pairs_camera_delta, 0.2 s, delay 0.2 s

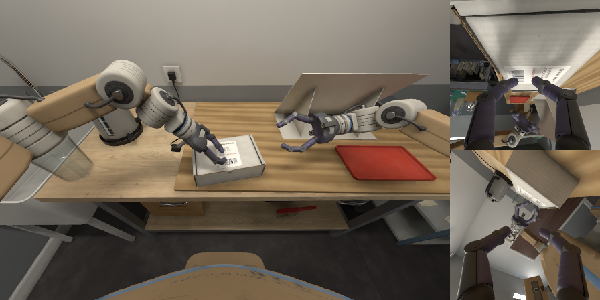R 181 -46 464, -98 18 10, 16 98 -15, 49, tips 0 -33 146, 0 33 147. L -9 14 489, 59 45 67, -18 -73 65, 23, tips 0 20 146, 0 -19 146. Base. Head 0 48. Camera 483, 0 -66 -75

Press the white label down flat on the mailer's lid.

R: position x=+0 y=+0 z=+0 grip=+1 thumb thumb_x=+0 thumb_y=+0 thumb_z=+0 index index_x=+0 index_y=+0 index_z=+0 | L: position x=-25 y=-23 z=-32 grip=+18 thumb thumb_x=+0 thumb_y=+9 thumb_z=+0 index index_x=+0 index_y=-9 index_z=+0 | head pan=+0.1 tilt=-0.1
